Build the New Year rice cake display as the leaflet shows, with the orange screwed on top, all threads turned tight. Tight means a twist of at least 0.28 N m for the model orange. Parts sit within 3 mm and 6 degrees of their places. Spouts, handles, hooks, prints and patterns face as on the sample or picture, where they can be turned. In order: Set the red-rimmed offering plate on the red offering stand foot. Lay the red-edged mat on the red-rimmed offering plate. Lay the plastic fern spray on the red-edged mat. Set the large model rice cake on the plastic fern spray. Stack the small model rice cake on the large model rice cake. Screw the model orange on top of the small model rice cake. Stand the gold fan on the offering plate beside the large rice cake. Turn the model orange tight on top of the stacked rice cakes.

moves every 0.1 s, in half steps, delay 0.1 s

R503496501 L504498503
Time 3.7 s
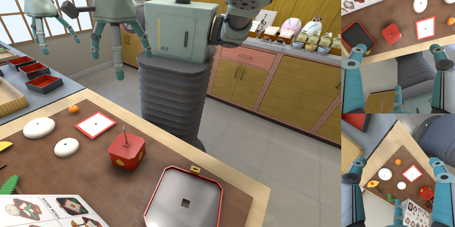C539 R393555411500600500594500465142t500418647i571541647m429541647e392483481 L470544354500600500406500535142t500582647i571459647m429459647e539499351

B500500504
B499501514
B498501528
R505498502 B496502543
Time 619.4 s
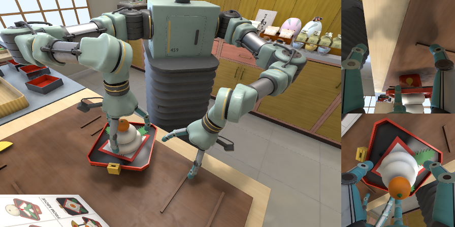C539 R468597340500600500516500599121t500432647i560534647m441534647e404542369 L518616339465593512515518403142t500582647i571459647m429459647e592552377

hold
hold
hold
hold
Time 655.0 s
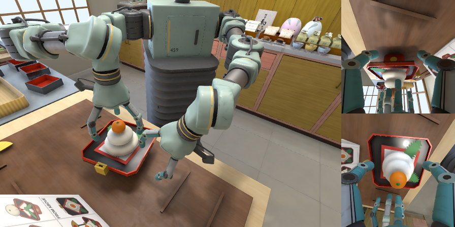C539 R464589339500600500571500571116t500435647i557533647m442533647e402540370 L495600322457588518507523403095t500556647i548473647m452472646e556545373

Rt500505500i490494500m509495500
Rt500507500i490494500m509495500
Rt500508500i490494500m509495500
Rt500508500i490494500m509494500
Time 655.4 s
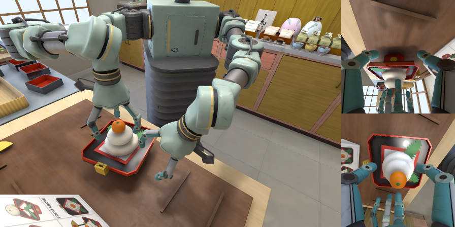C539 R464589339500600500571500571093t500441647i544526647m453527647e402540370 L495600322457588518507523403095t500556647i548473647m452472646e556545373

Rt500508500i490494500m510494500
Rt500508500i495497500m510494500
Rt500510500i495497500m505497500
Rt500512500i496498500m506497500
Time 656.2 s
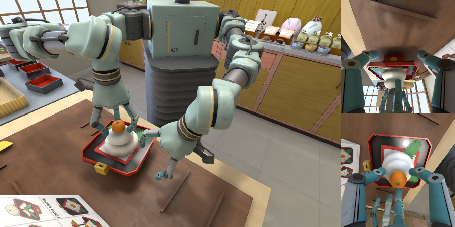C539 R464589339500600500571500571054t500463647i529517646m471517647e402540370 L495600322457588518507523403095t500556647i548473647m452472646e556545373

Rt500500501i505503502m495503501
Ri504503501
Rt500497501m494504501
Rm497502500
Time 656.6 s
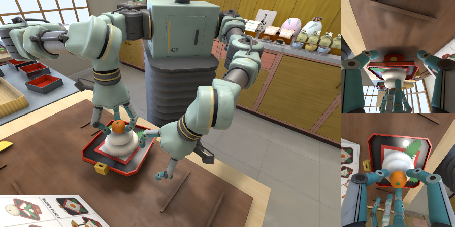C539 R464589339500600500571500571048t500467647i527515646m472516646e402540370 L495600322457588518507523403095t500556647i548473647m452472646e556545373

Rm499500500 L497498508
L490500511
L483500515
L477502517
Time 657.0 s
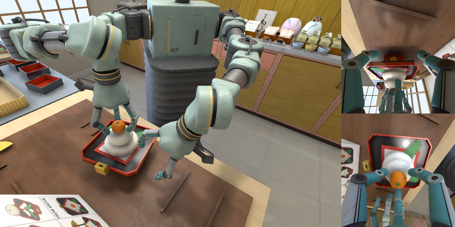C539 R464589339500600500571500571053t500466647i529517647m470517647e402540370 L495600322457588518507523403095t500556647i548473647m452472646e555545373

L476502515
L474502516
L474502516
L475502518
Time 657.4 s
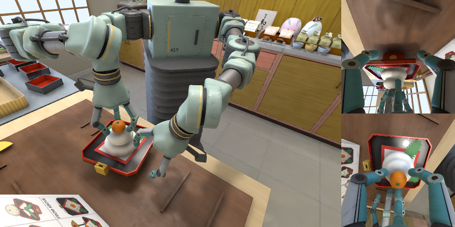C539 R464589339500600500571500571053t500466647i529517647m470517647e402540370 L491601323457588518507523403095t500556647i548473647m452472646e553545374

L477504517
L481506516
L484508512
L490510511
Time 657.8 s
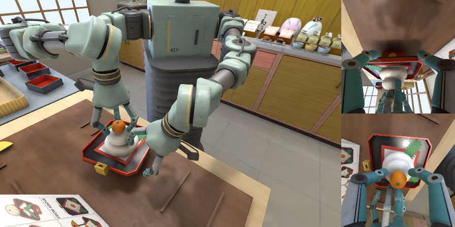C539 R464589339500600500571500571053t500466647i529517647m470517647e402540370 L487602325457588518507523403095t500556647i548473647m452472646e551546374

L497510508
hold
hold
hold
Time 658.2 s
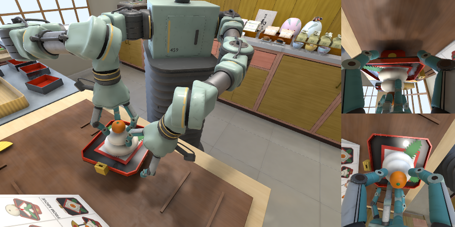C539 R464589339500600500571500571053t500466647i529517647m470517647e402540370 L485604326457588518507523403095t500556647i548473647m452473646e550547374

hold
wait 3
R504498500t500505500i496497500m504498500 L505498506
L508500507
Rt500505500i496497500m504498500 L508504507
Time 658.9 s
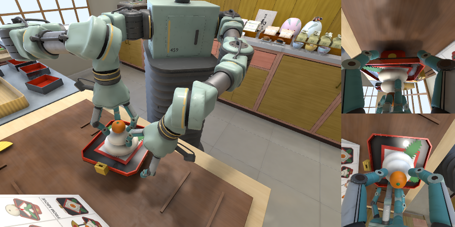C539 R464589339500600500571500571051t500467647i529517647m470517647e402540370 L485604326457588518507523403095t500556647i548473647m452473646e550547374

R505496502t500505500i496498500m504498500 L504506509
R503496503t500505500i496498500m504498500 L502506508
Rt500505500i496498500m504498500 L500506509
Rt500501500i499500500m504498500 L500506509
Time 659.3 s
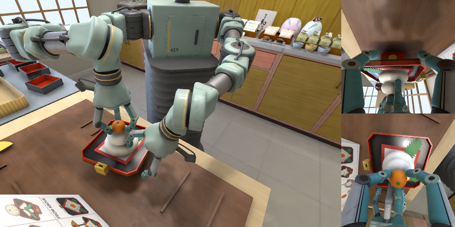C539 R465589339500600500571500571040t500473647i525514647m475514647e403540370 L486605326457588518507523403095t500556647i548473647m452472646e551548374

Rt500500499m504497500 L500510509
Rt500509497i490495496m508495497 L500512509
Rt500522490i474485486m523487487 L499514507m501500501
Rt500529486i467481479m530483480 L499514507
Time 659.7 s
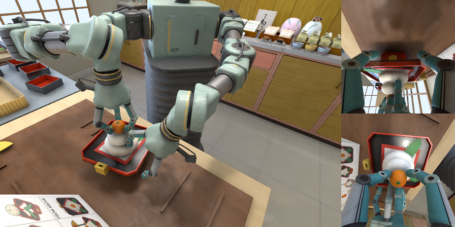C539 R465589339500600500570500571037t500473647i524514647m478513647e403540370 L486606326456588518507523403096t500556647i548473647m451472646e552549374

L497516508
Ri469481480 L498516510m503502502
Rt500526487 L496518511m504502502
Rt500529484i466479476m532481478 Lm505503503
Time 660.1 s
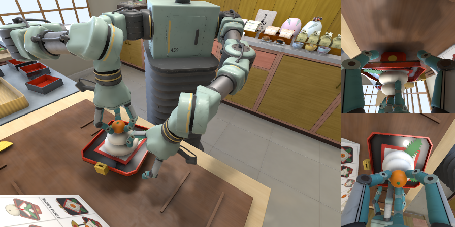C539 R465589339500600500570500571034t500475646i522513646m479512646e403540370 L486607326455587518507524403097t500556647i548473647m449470645e552549374

Rt500532482i463477472m535480474 Lm506503503
Rt500535478i460476467m538478469 Lm507504503
Lm508504502
Rt500535479 Lm509504502
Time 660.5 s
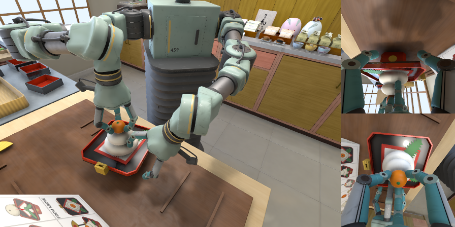C539 R465589339500600500571500571033t500476646i522513646m480512646e403540370 L486607326454587519507525403097t500556647i548473647m449470646e552550374

Ri460475468 Lm509505502
L495518509m509505502
R501496502 L497522508m510505502
R501498502 L497526508m511506502
L498528510
R501500502t500532482i463476471m536479473 L498532510m513507502
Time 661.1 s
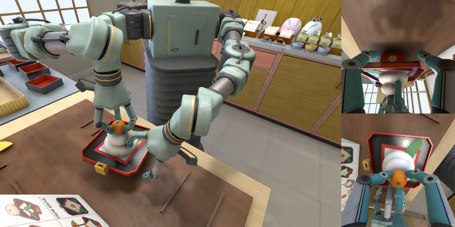C539 R465589339500600500571500571033t500476646i522513646m480512646e403540370 L486607326453586519507525403098t500556647i548473647m448470646e552550374

R501502502t500533481i462475470m536479472 L497536508m514508503
Rt500535479i461474467m538478469 L497536508m516509503
L495536509m518510503
R501502502i461475468 L493536510m521512502
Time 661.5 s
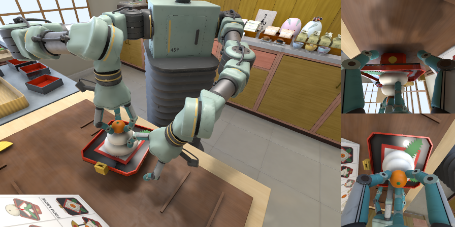C539 R465589339500600500571500571033t500476646i522513646m480512646e403541370 L487608325452585519507526404101t500556647i548473647m444468646e552551374

Lm523512502
Lm525514502
Lm527515501
Lm529516501
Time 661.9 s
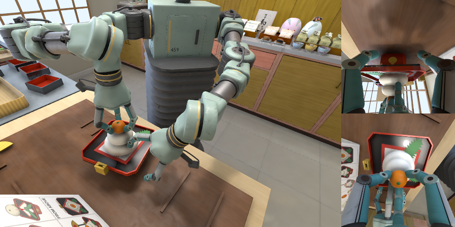C539 R465589339500600500571500571033t500476646i522513646m480512645e403541370 L487608325450584520506526404102t500556647i548473647m443467646e552552374

Lm530517500
Lm531517500
Lm533518500
Lm534518499
Lm535519499
R501504502 L495536509m536520498
Ri461474468m537478470 L497540508m537520498
R501506502 L497544508m538521497
L498548505m539521497
